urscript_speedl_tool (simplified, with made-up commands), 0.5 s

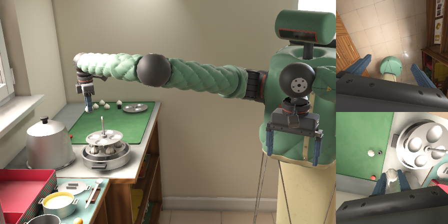R -387 621 1698, 0 100 0, 37 0 -93, 30. L 306 507 947, 0 100 0, -84 0 54, 110. Base. Camera 830, -2 36 93, 100 5 0

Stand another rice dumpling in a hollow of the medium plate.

right: speedl(in_tool([-0.023, 0.185, -0.058, 0.00, 0.00, 0.00]), a=5)
right: rq_move(187)
left: speedl(in_tool([0.000, -0.001, 0.001, 0.00, 0.00, 0.00]), a=5)
left: rq_move(0)
set_base([0.000, 0.000, 0.000])
